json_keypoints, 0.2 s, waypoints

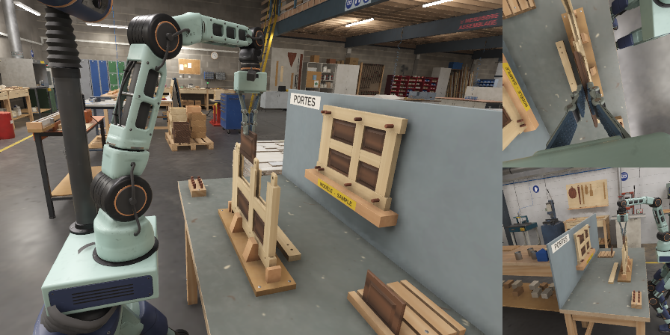R 410 233 403, 0 -7 -100, -100 1 0, 7. Base. Camera 117 -673 564, 31 90 -30, 95 -31 4
{"arm": {"points": [410.6, 241.1, 523.2, 423.7, 232.8, 403.4, 396.4, 233.0, 403.5]}, "base": [0.0, 0.0, 0.000]}

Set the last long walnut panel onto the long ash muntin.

{"arm": {"points": [410.6, 241.0, 512.2, 420.1, 232.9, 392.4, 400.0, 233.0, 392.5]}, "base": [-0.1, 0.0, 0.000]}
